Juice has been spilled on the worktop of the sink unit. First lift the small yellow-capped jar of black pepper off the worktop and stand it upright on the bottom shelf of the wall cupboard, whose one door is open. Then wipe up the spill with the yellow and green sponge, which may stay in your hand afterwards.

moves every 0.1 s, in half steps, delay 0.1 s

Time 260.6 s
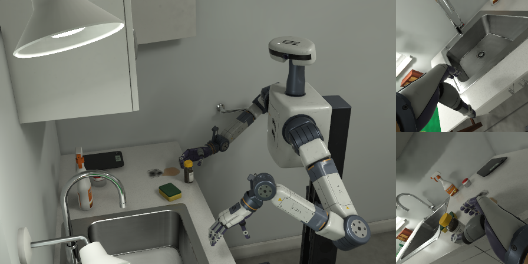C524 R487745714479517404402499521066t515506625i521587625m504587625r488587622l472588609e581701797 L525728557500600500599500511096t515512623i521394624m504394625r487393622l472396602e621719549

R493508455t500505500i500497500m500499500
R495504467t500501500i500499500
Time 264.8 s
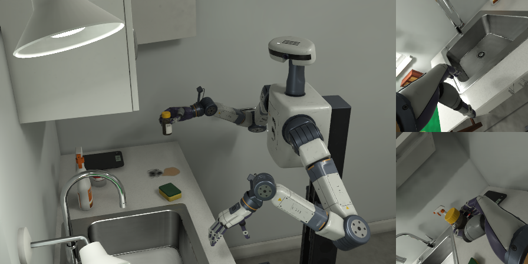C524 R461689718449518416414499551037t515519624i521571626m504572625r487571621l472569609e571722782 L525728557500600500599500511096t515512623i521394624m504394625r487393622l472396602e621719549

R458404517500518500500
R459400515502518501500
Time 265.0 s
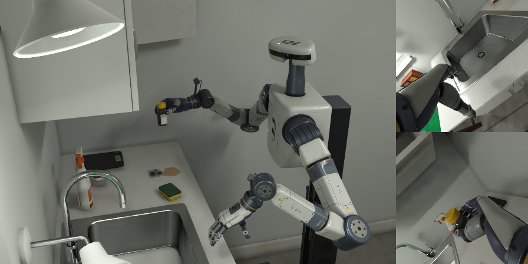C524 R456679721444517419418499557037t515519624i521571626m504572625r487571621l472569609e562721781 L525728557500600500599500511096t515512623i521394624m504394625r487393622l472396602e621719549

R463398513502516501500
R466396510500514500500
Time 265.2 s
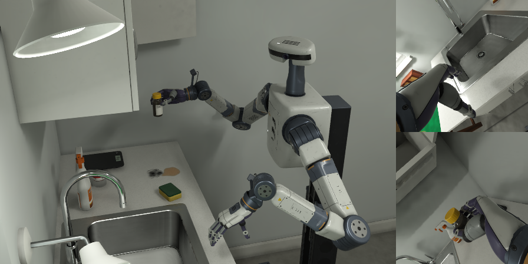C524 R452668722439518423422498562037t515519624i521571626m504572625r487571621l472569609e553718781 L525728557500600500599500511096t515512623i521394624m504394625r487393622l472396602e620719549

R468396507500514500500
R470394503502512501500
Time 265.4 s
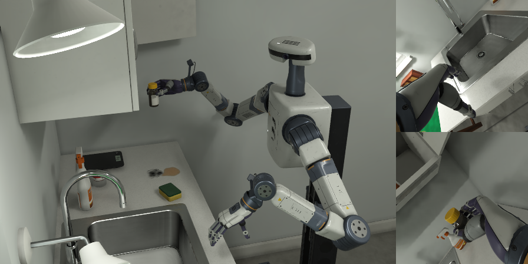C524 R448657724435518426425499566037t515519624i521571626m504572625r487571621l472569609e543712780 L525728557500600500599500511096t515512623i521394624m504394625r487393622l472396602e621719549

R474394501502510501500
R477392498499510502500e423434467
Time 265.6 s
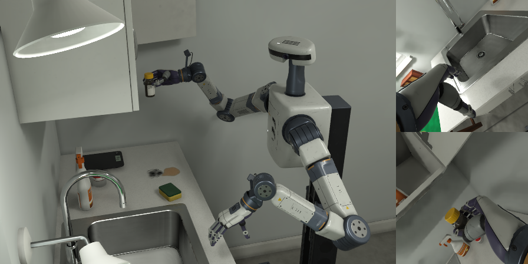C524 R444645724432518429428498569037t515519624i521571626m504572625r487571621l472569609e534704779 L525728557500600500599500511096t515512623i521394624m504394625r487393622l472396602e621719549

R478392496499510502500e424430458
R479394495500510500500e434424462
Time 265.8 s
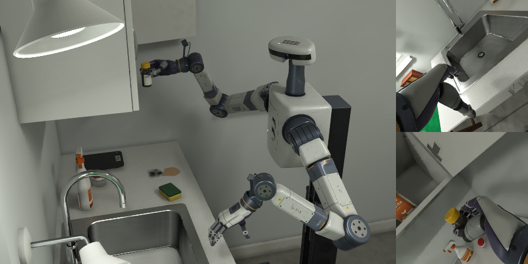C524 R442634724429518432430498572037t515519624i521571626m504572625r487571621l472569609e525697776 L525728557500600500599500511096t515512623i521394624m504394625r487393622l472396602e620719549

R482392494502510501500e441416462
R483390493500508503500e447416457
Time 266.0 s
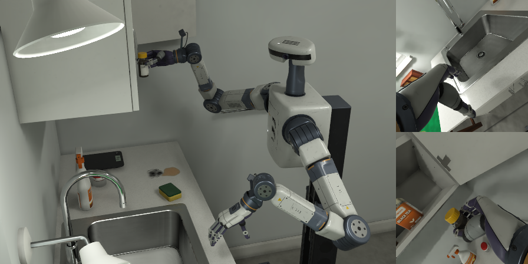C524 R439622724427518434433498574037t515519624i521571626m504572625r487571621l472569609e518689772 L525728557500600500599500511096t515512623i521394624m504394625r487393622l472396602e621719549

R483392493499508502500e456416456
R480392493499508502500e463408456
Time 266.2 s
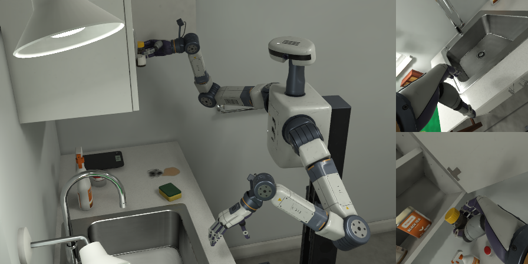C524 R437611723425518436435498576037t515519624i521571626m504572625r487571621l472569609e512680767 L525728557500600500599500511096t515512623i521394624m504394625r487393622l472396602e620719549

R476394492500508500500
R458408487500508500500e485404467
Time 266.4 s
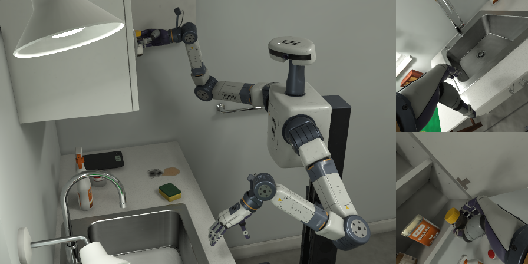C524 R435599723423518439437498578037t515519624i521571626m504572625r487571621l472569609e508670763 L525728557500600500599500511096t515512623i521394624m504394625r487393622l472396602e621719549

R435424480500508503500e496408478
R414460480e495436472
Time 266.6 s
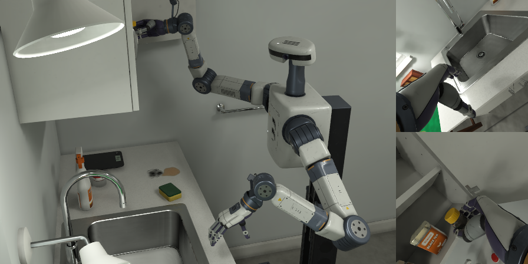C524 R429589721421518441440498580037t515519624i521571626m504572625r487571621l472569609e506659759 L525728556500600500599500511096t515512623i521394624m504394625r487393622l472396602e620720549

R400488478e495454469
R395506474e491460461
